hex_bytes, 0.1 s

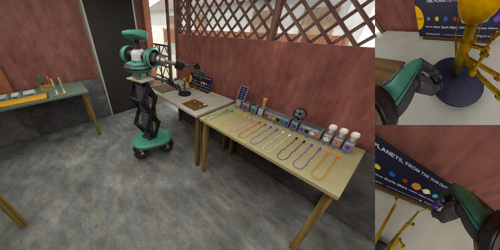R 178 658 2262, -1 100 0, 86 1 51, 9, tips 15 30 124, 15 64 126, 6 45 64, -10 42 57, -22 41 52. L -109 818 2218, 49 85 -20, -37 0 -93, 6, tips 15 -36 124, 24 -57 125, 6 -57 125, -10 -41 66, -22 -39 60. Base. Camera 1659, -1 53 85, 100 1 0

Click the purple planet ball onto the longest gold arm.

8067FF820800800800FFF800800800800800800800800800800800800800800800800800800800800800DA7800800800800800800800800800800800800800800800800800800
